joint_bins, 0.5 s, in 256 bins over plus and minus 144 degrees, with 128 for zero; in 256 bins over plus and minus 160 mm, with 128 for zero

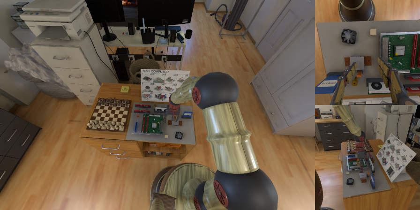R joints -21 11 49 91 2 28 12, 495 181 90, 0 1 -100, -13 99 1, 71. Torso joints 226. Camera 47 206 965, 54 10 -84, 18 -98 0

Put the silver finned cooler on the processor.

132 130 128 127 128 127 124 137 128
